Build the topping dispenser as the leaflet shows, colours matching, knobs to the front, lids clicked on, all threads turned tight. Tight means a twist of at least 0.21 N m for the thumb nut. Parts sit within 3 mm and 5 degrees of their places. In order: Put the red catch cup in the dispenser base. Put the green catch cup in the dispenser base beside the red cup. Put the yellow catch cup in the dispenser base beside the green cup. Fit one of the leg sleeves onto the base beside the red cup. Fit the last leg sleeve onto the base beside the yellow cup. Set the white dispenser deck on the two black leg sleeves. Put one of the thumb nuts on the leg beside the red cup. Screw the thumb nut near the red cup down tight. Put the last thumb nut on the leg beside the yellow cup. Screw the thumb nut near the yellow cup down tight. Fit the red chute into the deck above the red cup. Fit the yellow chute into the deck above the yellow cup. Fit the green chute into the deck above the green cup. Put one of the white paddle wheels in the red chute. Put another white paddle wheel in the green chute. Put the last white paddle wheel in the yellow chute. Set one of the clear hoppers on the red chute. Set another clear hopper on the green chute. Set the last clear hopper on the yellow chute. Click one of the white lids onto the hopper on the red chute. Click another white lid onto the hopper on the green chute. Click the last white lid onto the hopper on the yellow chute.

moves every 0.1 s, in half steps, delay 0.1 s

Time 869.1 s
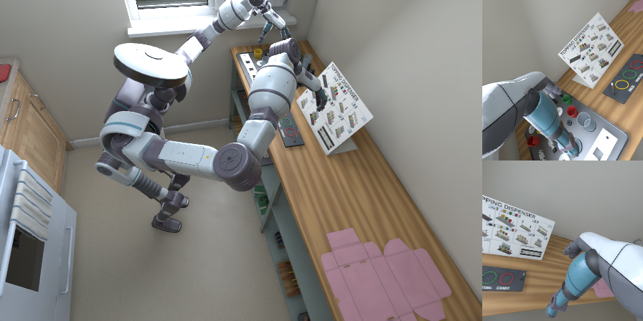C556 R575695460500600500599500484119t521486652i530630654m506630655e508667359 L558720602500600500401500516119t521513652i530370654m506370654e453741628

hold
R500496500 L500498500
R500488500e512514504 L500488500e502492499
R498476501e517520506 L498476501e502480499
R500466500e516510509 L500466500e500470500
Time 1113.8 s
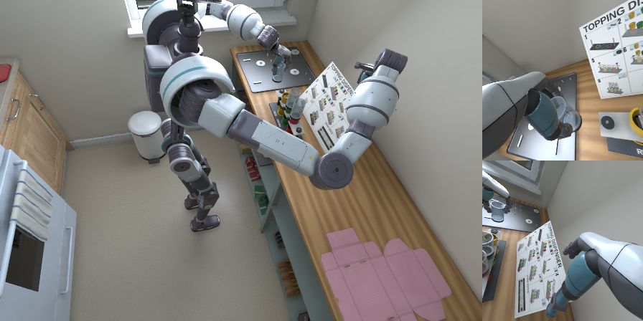C556 R642696483500600500534500594119t521486652i530630654m506630655e582682368 L570740570500600501424500435050t521479653i530408655m506409655e462685632

L521460404498518501500e579506478
L521460406498518501500e580504475
L523456405498516501500e583500470
L523468403500516500500e586502462
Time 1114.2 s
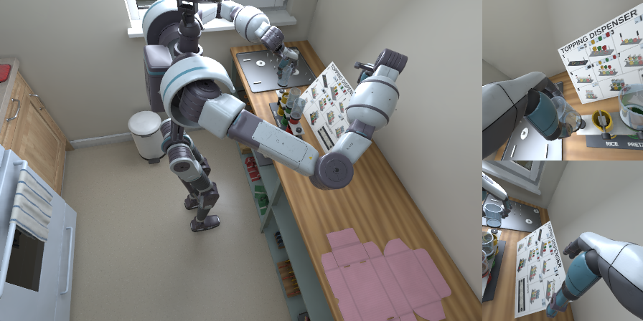C556 R642695483500600500534500594119t521486652i530630654m506630655e582682368 L574731549500600500416500445050t521479653i530408655m506409655e479686628

L521484406500516500500e581508460
L514510432500512500500
L510522464500508500500
L502522489
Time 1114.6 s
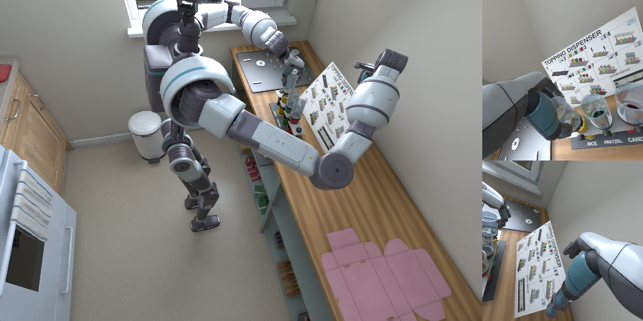C556 R643695483500600500534500594119t521486652i530630654m506630655e582682368 L578729532500600501411500454050t522479653i530408655m506409655e495688620

hold
hold
hold
L499510503497500499500
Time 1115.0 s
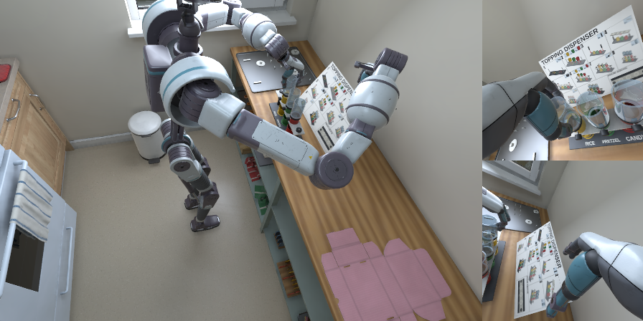C556 R642695483500600500534500594119t521486652i530630654m506630655e582682368 L578731532500600500411500455050t522479653i530408655m506409655e495690619

L498520505496500495500
L498522507
L500516504
L500516500
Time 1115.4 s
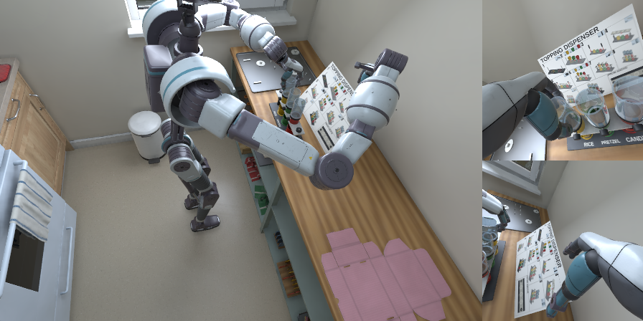C556 R642695483500600500534500594119t521486652i530630654m506630655e582682368 L578735533502600499411501455050t522479653i530408655m506409655e492692620

L499516498
hold
L500502500
hold
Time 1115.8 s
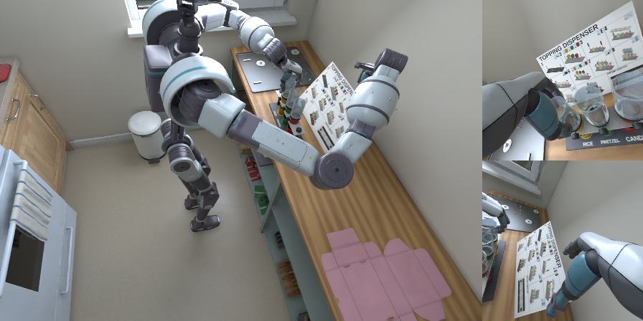C556 R642695483500600500534500594119t521486652i530630654m506630655e582682368 L578737533502600499411501455050t522479653i530408655m506409655e492693620

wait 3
Lt500492499i500505499m500503499
Lt501500500i500501500m500501500
Lt500501500i500499500m500499500
hold
Lt500501500i500499500m500498500
Li500499500
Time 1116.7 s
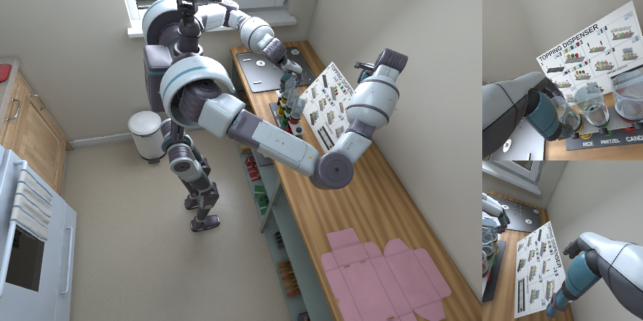C556 R642695483500600500534500594119t521486652i530630654m506630655e582682368 L578737533502600499411501455053t522481653i530407655m506408655e492693620

Lt500505500i500494500m500494500
Lt500507500i500491500m500491500
Lt500505500i500493500m500493500
Lt500501500i500497500
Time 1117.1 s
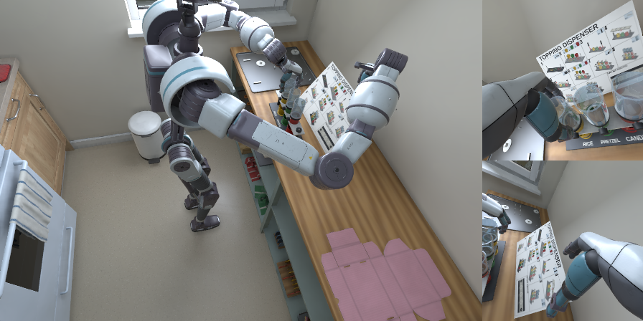C556 R642695483500600500534500594119t521486652i530630654m506630655e582682368 L578737533502600499411501455066t521486653i530399655m506400655e492693620

hold
Li500501500
L500490500t500499500
L500474500
L500450500e510470503
L500426500e516458502
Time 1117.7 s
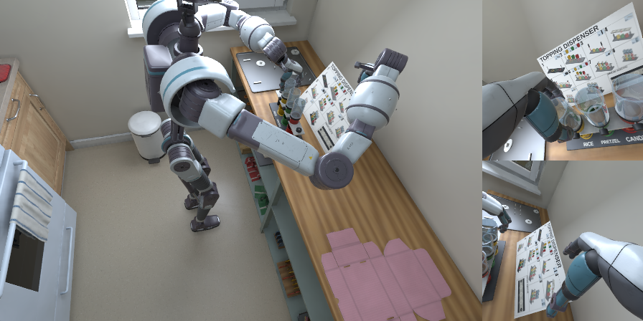C556 R642695483500600500534500594119t521486652i530630654m506630655e582682368 L578735533502600499411501455066t522486653i530399655m506399655e492692620

L503408507e511452506
L509404522501504502500e502450512
L517424549t500497500i500503500m500504500e478456521
L525470580501504502500t500493500i500507500m500507500e448474531
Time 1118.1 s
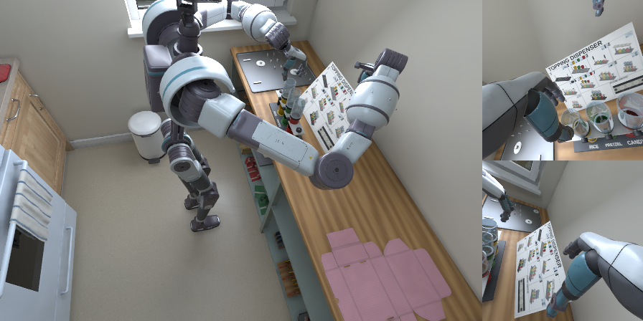C556 R642695483500600500534500594119t521486652i530630654m506630655e582682368 L579717535502600499410502456066t522485653i530399655m506399655e494682622

L530514600500506500500t500490500i500510500m500510500e428492535
L530542604500506500500t500489500i500511500m500511500
L528556599500504500500t500490500m500511500
L527564592500504500500t500491500i500506500m500506500
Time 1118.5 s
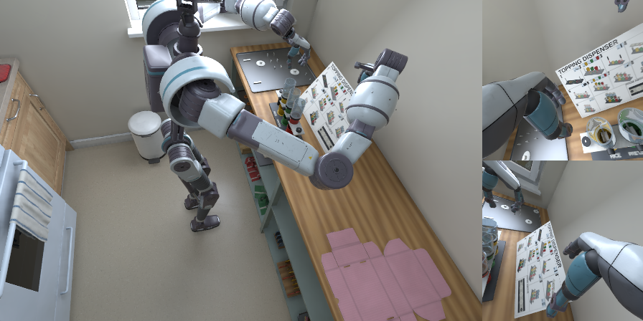C556 R642696483500600500534500594119t521486652i530630654m506630655e582682368 L584716553501600499409500459047t522476653i530409655m506409655e482679628

L528568590500504500500t500497500i500505500m500504500
L528572590502506499500t500497500
L527572591501506497500t500497499i500504499m500503499e459508510
L525572591501504497500t500498500i500501500m500501500
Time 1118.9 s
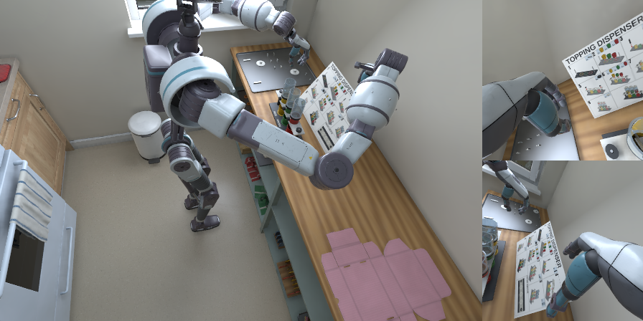C556 R642695483500600500534500594119t521486652i530630654m506630655e582682368 L591730572500600499407500463032t522469654i530416655m506416655e471683631

L526572589499504498500
L526574589500504500500i500499500m500499500
L526572589502506499500
L526572589502506499500
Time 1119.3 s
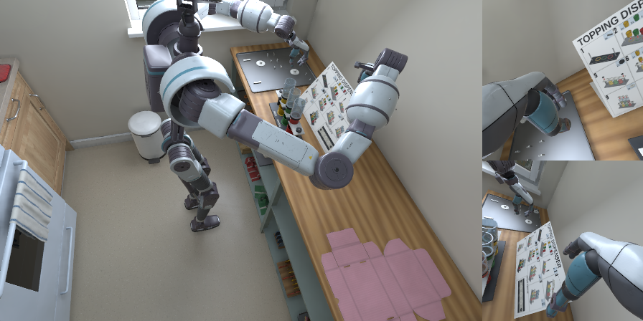C556 R642695483500600500534500594119t521486652i530630654m506630655e582682368 L596744591500600499406499466030t522467653i530417655m506417655e465685632

L526572589502504499500e500512496
L526574589502504499500e507512495
L528572588501506497500
L525578587
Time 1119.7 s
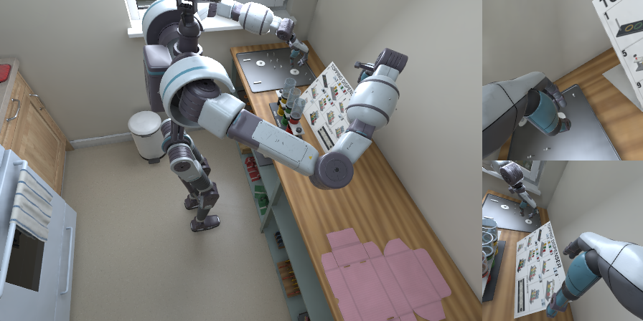C556 R642695483501600500534500594119t521486652i530630654m506630655e582681368 L602758610500600500405500470030t522467654i530417655m506417654e466687631

L522568573502504499500
L515556550
L508540525
L501520508
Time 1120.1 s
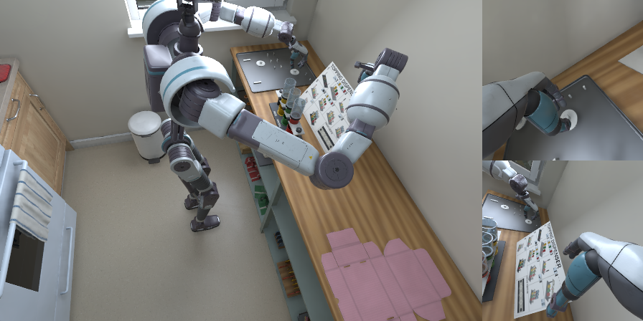C556 R643695483500600500534500594119t521486652i530630654m506630655e582682368 L607772625499600500404499473030t522467654i530417655m506417654e469692629

L500504500
hold
hold
hold
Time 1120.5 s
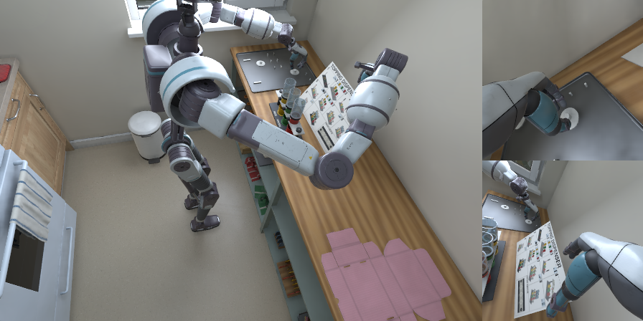C556 R642695483500600500534500594119t521486652i530630654m506630655e582682368 L607775626500600500404500473030t522467654i530417655m506417654e470693628

L502514499
L502526499
L500534500
L500528500
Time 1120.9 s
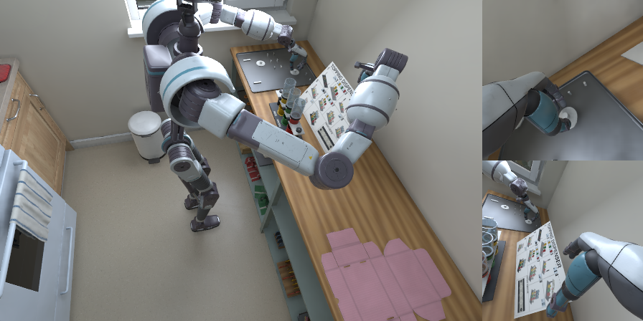C556 R642695483500600500534500594119t521486652i530630654m506630655e582682368 L607778626500600500404500473030t522467654i530417655m506417654e470694628

L500516500
L500506500
hold
Lt500499499i500501500m500501500
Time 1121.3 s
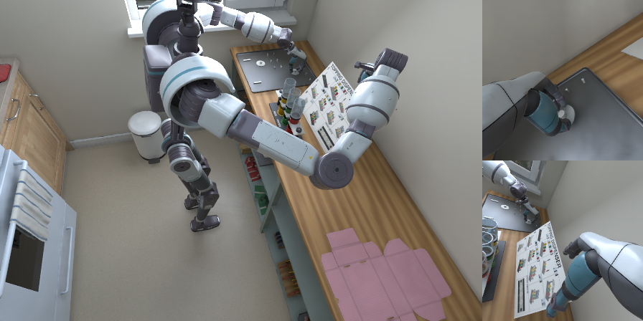C556 R642695483500600500534500594119t521486652i530630654m506630655e582682368 L607781626500600500404500473030t522467654i530417654m506417654e471696627

Lt500499500i500504500m500505500
hold
Li500505500m500505500
Lt500499500i500505500m500505500
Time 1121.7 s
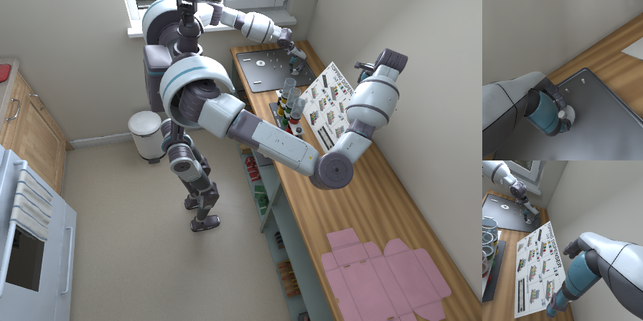C556 R642695483500600500534500594119t521486652i530630654m506630655e582682368 L608781626500600500404500473028t521468654i530419655m506421654e471696627

Li500506500m500505500
Li500505500m500505500
Li500506500m500505500
Li500506500m500505500
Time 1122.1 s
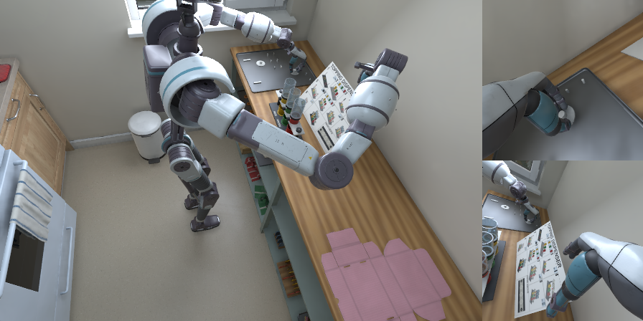C556 R642695483500600500534500594119t521486652i530630654m506630655e582682368 L607781626500600500404500473021t521468654i530425655m506427654e471696627

Li500506500m500505500
Li500506500m500501500
Li500507500
Lt500494499i500502499m500501499
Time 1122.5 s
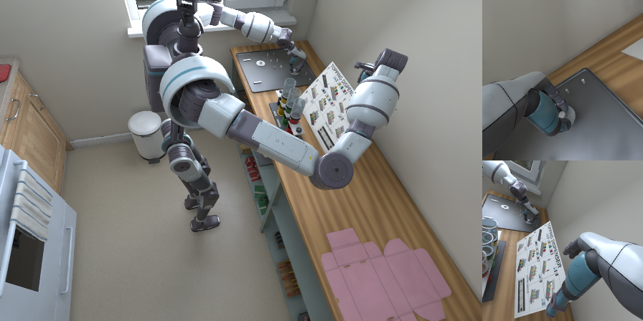C556 R642695483500600500534500594119t521486652i530630654m506630655e582682368 L608781626500600500404500473015t522467654i530432655m506431655e471696627

Lt500490498i499504498m500503499
Lt501486497i499506496m500505498
hold
L498502501t501490498i500507498m500505499
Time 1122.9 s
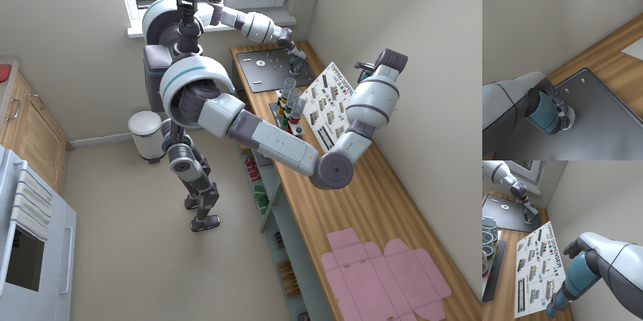C556 R642695483500600500534500594119t521486652i530630654m506630655e582682368 L607781626500600500404500473008t522461653i529433654m506432654e471696627

L500486500500502500500i500507498e498486505
L499462498500504500500
L500426489500506500500i500506498
L495406476500510500500t500492498i500505498
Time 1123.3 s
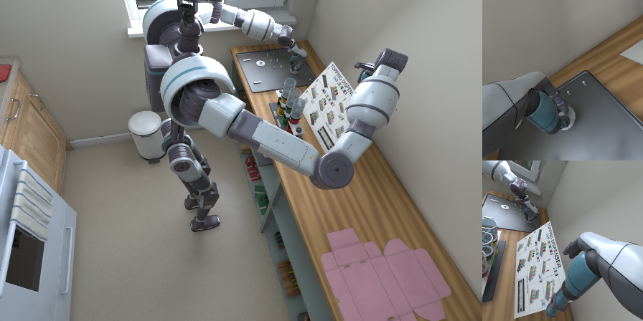C556 R643695483500600500534500594119t521486652i530630654m506630655e582682368 L607776626500600500403500475007t522461653i530434654m505433655e470694628

L493398460500514500500t500493498i500504498
L490404446500514500500t500491498i499505498m501504498e486460514
L490412431498514501500t500490497
L489422421499514503500m501505497
